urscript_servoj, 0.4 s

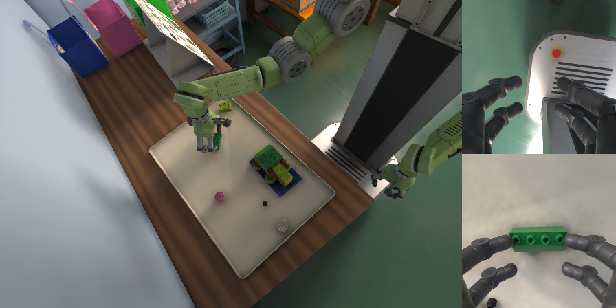R joints 14 3 43 60 131 133 75, 523 -311 783, 0 0 -100, 75 66 0, 54, tips 19 -35 134, 18 35 134, -18 34 133, -18 -34 134. L joints -7 -40 -9 112 159 74 -98, 125 192 559, 0 0 -100, 11 -99 0, 40, tips 18 28 146, 18 -28 146, -18 -28 146, -18 28 146. Torso joints 663. Base. Camera 640 134 1516, -16 -43 -89, -76 62 -17
servoj([0.2507, 0.0500, 0.7464, 1.0385, 2.2837, 2.3265, 1.3067]) # right
rq_move(146) # right
set_thumb([0.019, -0.035, 0.134]) # right
set_index([0.018, 0.035, 0.134]) # right
set_middle([-0.018, 0.034, 0.133]) # right
set_ring([-0.018, -0.034, 0.134]) # right
servoj([-0.1147, -0.6973, -0.1533, 1.9464, 2.7831, 1.2911, -1.7068]) # left
rq_move(175) # left
set_thumb([0.018, 0.028, 0.146]) # left
set_index([0.018, -0.028, 0.146]) # left
set_middle([-0.018, -0.028, 0.146]) # left
set_ring([-0.018, 0.028, 0.146]) # left
set_torso([0.663])
set_base([0.000, 0.000, 0.0000])

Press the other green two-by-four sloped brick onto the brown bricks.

servoj([0.2503, 0.0496, 0.7534, 1.0384, 2.2776, 2.3352, 1.3016]) # right
rq_move(177) # right
set_thumb([0.019, -0.030, 0.133]) # right
set_index([0.018, 0.027, 0.132]) # right
set_middle([-0.018, 0.028, 0.132]) # right
set_ring([-0.018, -0.028, 0.133]) # right
servoj([-0.1155, -0.6973, -0.1532, 1.9467, 2.7828, 1.2917, -1.7061]) # left
rq_move(174) # left
set_base([0.000, 0.000, -0.0003])
